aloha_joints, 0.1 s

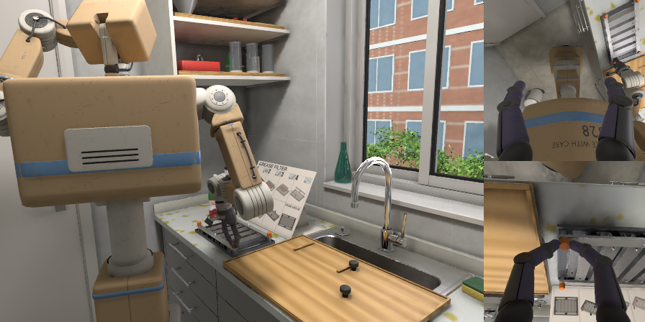R joints -29 14 -3 125 -14 -92 2, 187 -336 49, 7 -19 -98, 93 37 0, 13, tips 0 -15 146, 0 15 146. L joints 148 -6 -103 88 -70 57 -81, 284 14 504, 0 0 -100, 0 -100 0, 126, tips 0 75 146, 0 -74 147. Torso joints 659. Base. Camera -926 -156 552, 97 -19 -17, -20 -98 -4
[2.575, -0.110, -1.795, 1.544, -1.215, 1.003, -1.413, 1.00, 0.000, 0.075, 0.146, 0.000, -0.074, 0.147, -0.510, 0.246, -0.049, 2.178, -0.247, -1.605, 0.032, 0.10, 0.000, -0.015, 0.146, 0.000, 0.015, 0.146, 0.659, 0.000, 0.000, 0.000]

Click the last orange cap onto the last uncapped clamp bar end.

[2.574, -0.110, -1.795, 1.544, -1.214, 1.002, -1.414, 1.00, 0.000, 0.075, 0.146, 0.000, -0.074, 0.147, -0.509, 0.246, -0.050, 2.179, -0.247, -1.606, 0.033, 0.00, 0.000, -0.011, 0.145, 0.000, 0.010, 0.145, 0.660, 0.000, 0.000, 0.000]
